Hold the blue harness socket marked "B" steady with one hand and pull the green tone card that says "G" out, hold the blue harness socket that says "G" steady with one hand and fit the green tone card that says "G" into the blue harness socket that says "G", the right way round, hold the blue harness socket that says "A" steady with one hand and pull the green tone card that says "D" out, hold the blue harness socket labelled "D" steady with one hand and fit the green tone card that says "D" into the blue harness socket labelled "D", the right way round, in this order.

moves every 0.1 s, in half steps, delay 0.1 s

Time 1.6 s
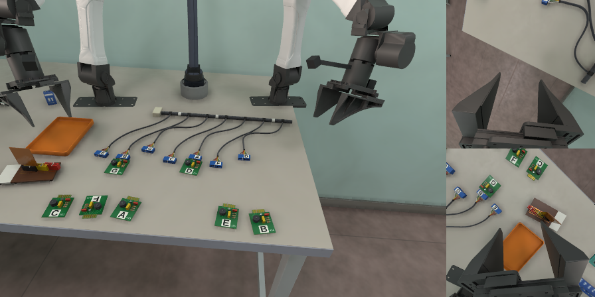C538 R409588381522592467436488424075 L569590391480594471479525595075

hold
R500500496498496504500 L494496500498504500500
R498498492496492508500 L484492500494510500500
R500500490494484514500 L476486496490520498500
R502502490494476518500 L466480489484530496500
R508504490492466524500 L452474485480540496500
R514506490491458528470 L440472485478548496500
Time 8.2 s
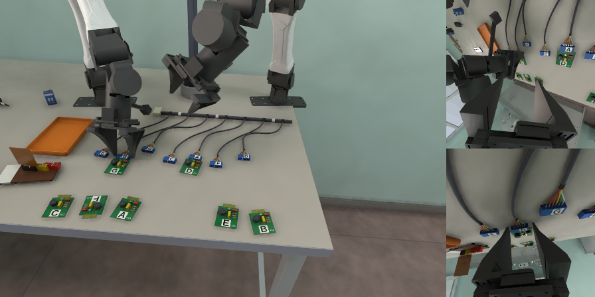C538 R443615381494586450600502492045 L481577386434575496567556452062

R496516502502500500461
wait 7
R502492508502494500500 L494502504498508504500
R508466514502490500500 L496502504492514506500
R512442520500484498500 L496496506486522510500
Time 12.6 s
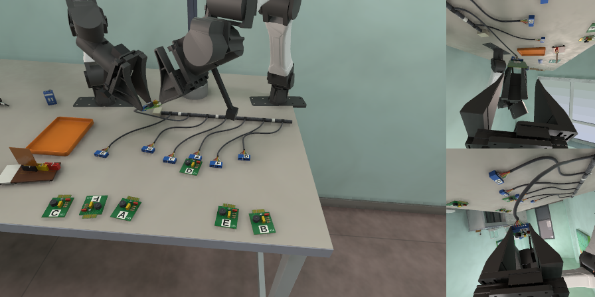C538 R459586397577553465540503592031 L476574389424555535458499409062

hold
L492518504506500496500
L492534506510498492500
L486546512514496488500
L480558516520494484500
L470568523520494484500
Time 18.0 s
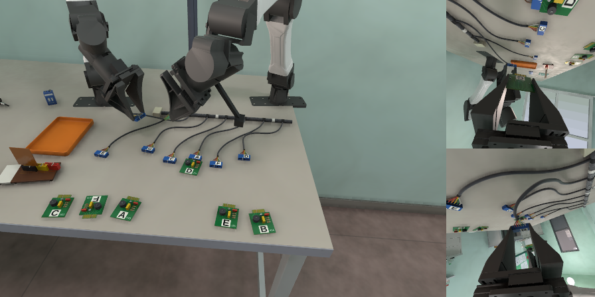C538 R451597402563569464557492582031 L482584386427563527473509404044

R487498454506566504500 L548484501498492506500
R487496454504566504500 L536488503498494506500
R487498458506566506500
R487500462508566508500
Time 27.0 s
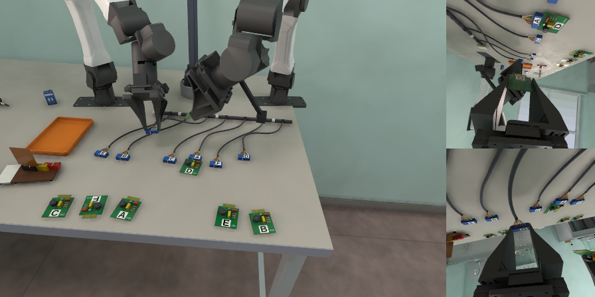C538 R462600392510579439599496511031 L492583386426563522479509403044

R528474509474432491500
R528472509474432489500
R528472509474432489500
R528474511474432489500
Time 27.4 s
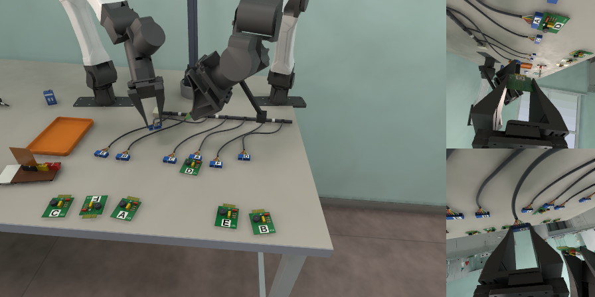C538 R463598394528573438593495536031 L492583386426563522479509403044

R526474511474434491500
R522474510474434491500
R522474512472436491500 L498496500500502502500
R518474512472436489500 L494500506502506504500
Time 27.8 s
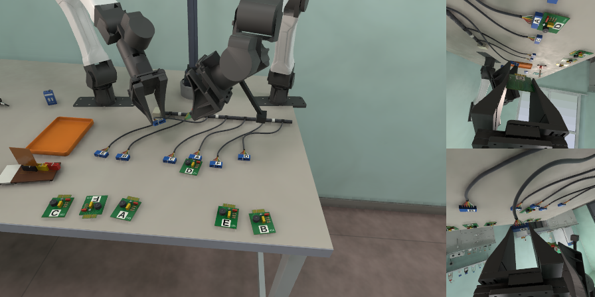C538 R465596396546566441581496559031 L492583386426563522479509403044

R516476514472438489500 L486504514504510508500
R516478512474442491500 L478502518502516514500
R514478512476446490500 L470500521502520518500
R514480510478452492500 L464502525502526522500
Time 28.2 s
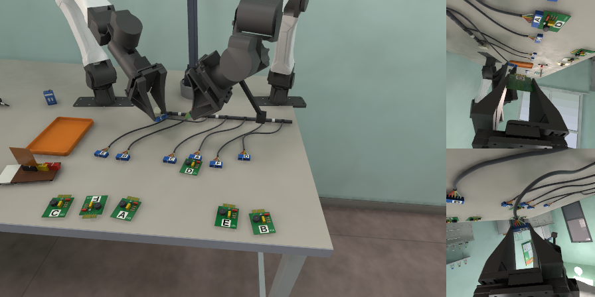C538 R466594398562559448565498576031 L491583387425562523476508403044

R510480508480458492500 L461506527502528524500
R508484506482466494500 L457510529502528522500
R506488504484472494500 L452508525500526522500
R504490502486478496500 L450500525498520520500
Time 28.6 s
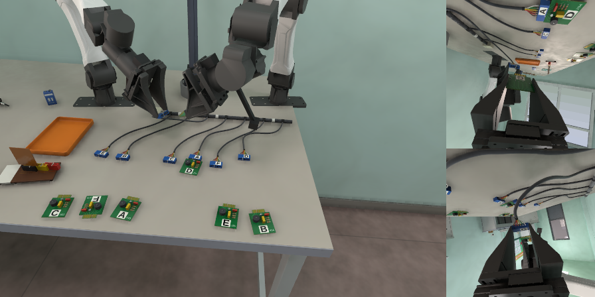C538 R468592399571555456552502585031 L488584390424557531467507406044

R500494500 L450496525496514516500
L454500523494510510500
R498496496492494498500 L460510517494506504500
L470514517
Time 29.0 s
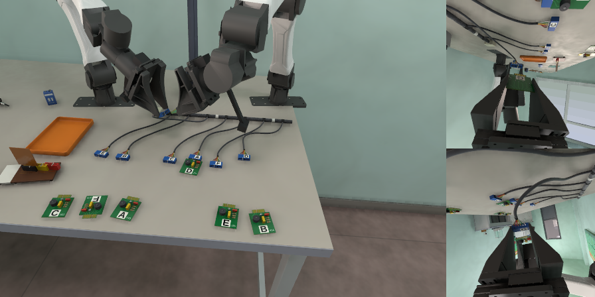C538 R468592399574553459546503589031 L482585392423553535460503408044

L480512514
R496496494 L488506508498500500500
L494502506
hold
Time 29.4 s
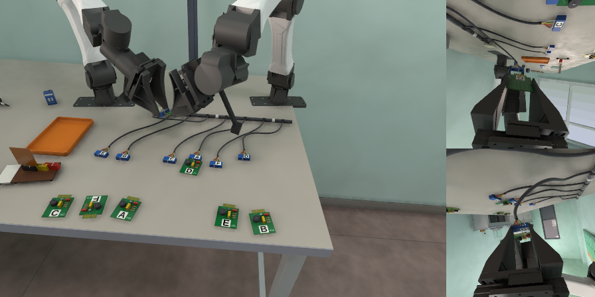C538 R468592400575553460546503589031 L480587394424553537459504409044

hold
hold
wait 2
L494502508500498492500
L488512510500498486500
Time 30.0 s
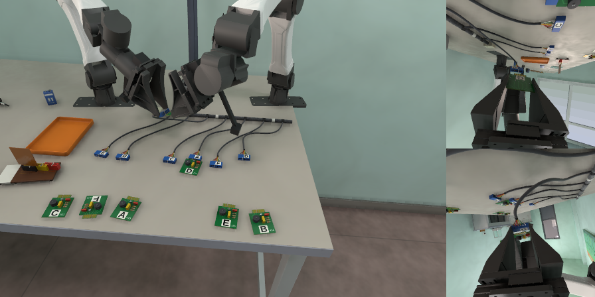C538 R468592399575553460546503589031 L480587394423553536459503409044

L482514514500498482500
L478514516498500484500
L480510512
L486506506496500492500
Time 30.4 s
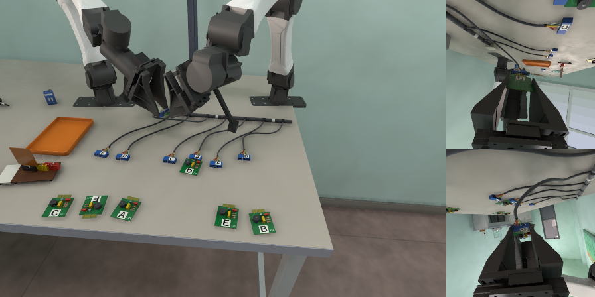C538 R468592399575553460546503589031 L478589397427557537459507409044

L492502500496500496500
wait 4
R504486490492500496500 L494500502498502500500
R512476486492498492500 L492498504502502502500
R518466488490496488500 L492502502500502502500
R524460490488494486500 L492504496496502502500
R526460493490490484500 L490506490494502502500
R528462497492490484500 L488504484490502504500
R526464499492490486500 L486502484
R524466498 L484500484490502506500
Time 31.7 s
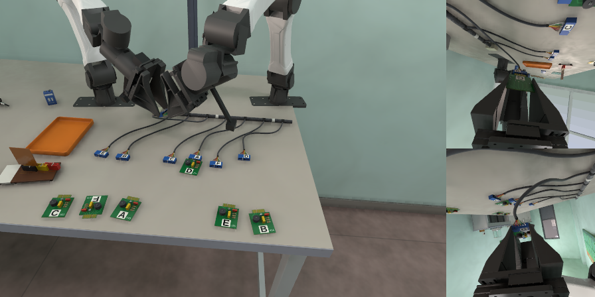C538 R469592400575552460545503589031 L477589397428558537459507409044

R524460492490492486500 L482498490494504506500
R524454486486494484500 L480498498498506508500
R526446477482494482500 L480498504502508508500
R527438473478496480500 L480498510504510508500
R527436471 L480498512506510508500
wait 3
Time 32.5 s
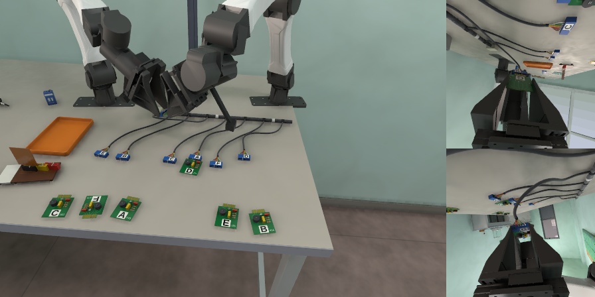C538 R469591400575552460545503589031 L477589398428558539457507410044

hold
R515444464478502486500 L492502524514504502500
R505448454474510491500 L503504538520504496500
R497444442470516493500 L509504552528504491500
R493440430466520493500 L513502564536504487500
R493440430466520493500 L511502566
L507500564534504491500
R501440438468514491500 L501498554530504495500
R509438446470510487500 L495498544524506500500
R517434454472504485500 L489498534520506504500
R525432459474500483500 L482498524516508506500
R527432461 L482498522514508506500
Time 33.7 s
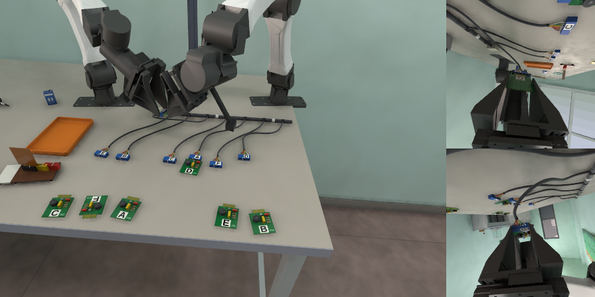C538 R468591399575552459546504589031 L477589398429558540457509410044

hold
L482500524
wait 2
R525438465476500482500 L480500522512506508500
R527438469478498482500 L476502520512508512500
R535418465472496477500 L463506531516512514500
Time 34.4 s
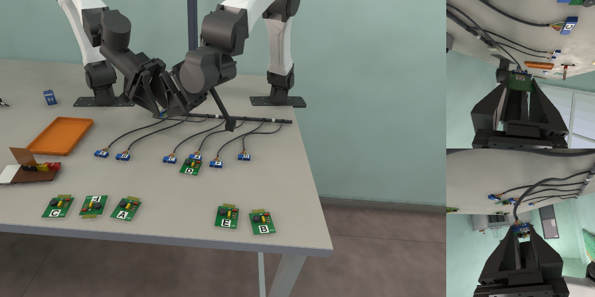C538 R469591400575552460545503589031 L477589398429558541456509411044

R545394457463494469500 L451510545520514518500
R555368451455492461500 L437512559522518520500
R567342445447490455500 L429514571524520522500
R573318441439488447500 L424512578524522522500
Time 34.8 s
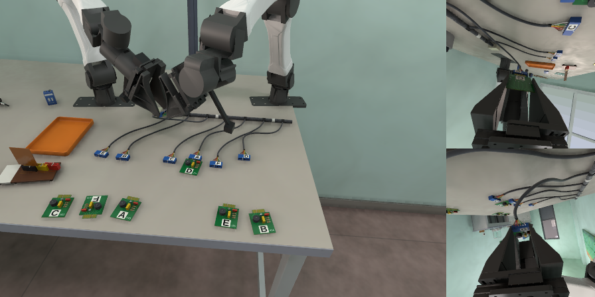C538 R469592400575553461545503589031 L476590399429556543455510411044

R579298438435488443500 L420512584526522523500
R579294438433488441500 L424510582
R581292436
hold
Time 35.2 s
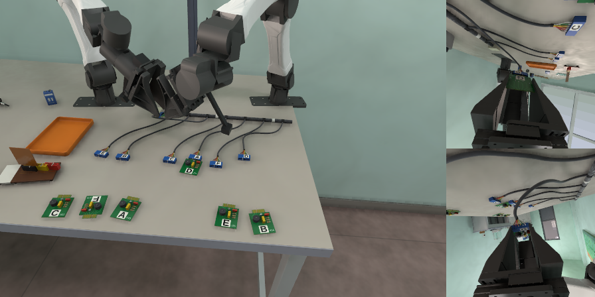C538 R469592400575553461545503590031 L475591400430555544453511412044

R579298436433488441500 L431504575
R567330441443490451500 L443502559520516520500
R553368447455494463500 L455500541514512516500
R537406457467496473500 L470498523508506512500
R519444470480500484500 L486496506504502508500
R500482484492502496500 L502492492500498504500
R488508496502504504500 L512490484496496502500
R490504494500502502500 L508490486498498502500
R496492490496502500500 L504490492
R498488490494502498500 L498492498500500504500
R500500500500500500500 L500500500500500500500
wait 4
L502500500500500500518
R500498496
L510500498502502498500
L520498496504502498500
R498498496 L534492489
R498498494500504500500 L548484481
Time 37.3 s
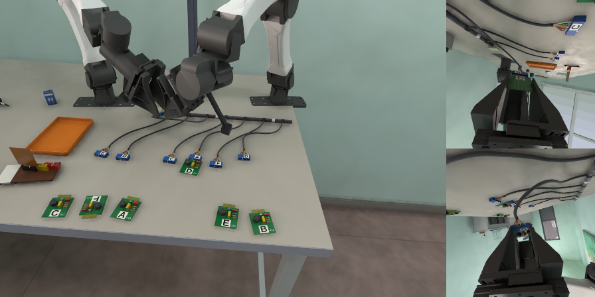C538 R468592400575554461545502589031 L476591398429556543455510412044

R494502492502510504500 L559480471
R492504490506518504500 L559480467502498500500
R488506486508528506500 L556482477500496502500
R484510482512536508500 L552482489500494502500
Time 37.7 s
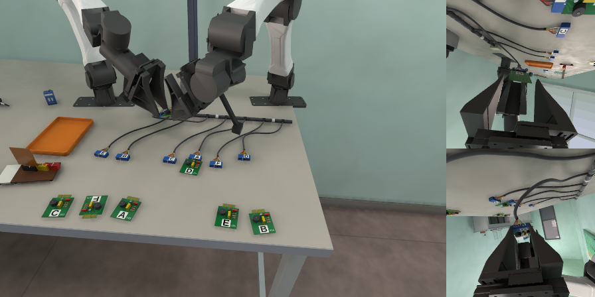C538 R468592400575554461545502589031 L481588395429556542456511411062

R480514480514546510500 L540484495498494502500
R478516478516552512500 L530484497
R478514476518558512500 L522484504
R479512474518562512500 L514482504
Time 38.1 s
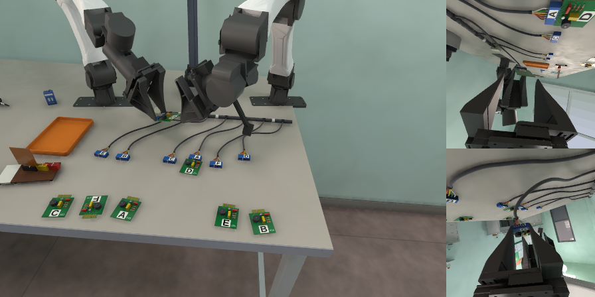C538 R466595399566559454559498581031 L487587392427556540458511410062

R479514474518564512500
R478516476518564514500
R476516478518564514500
R476516480518564514500 L508488506498498502500
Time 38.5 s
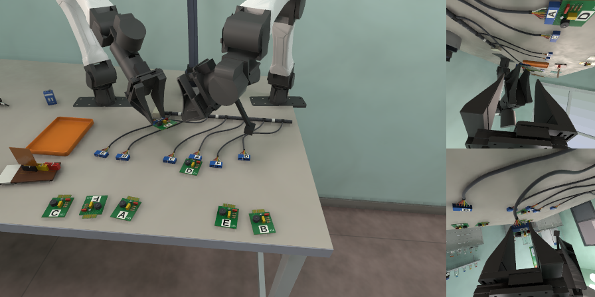C538 R465597397551566445575495565031 L488587392427556540458510410062

R476516482518564514500
R476516484516564514500
R476516484518564514500
R476516486518564514500
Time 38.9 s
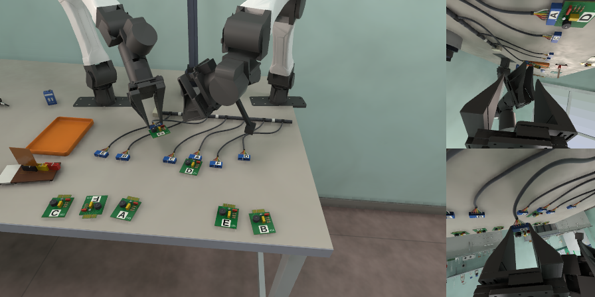C538 R463600395534573441589495545031 L488587393427556540458511410062

R476516486518564514500 L504488500
R478516488516564514500
R478516488516562512500
R478516488514560512500
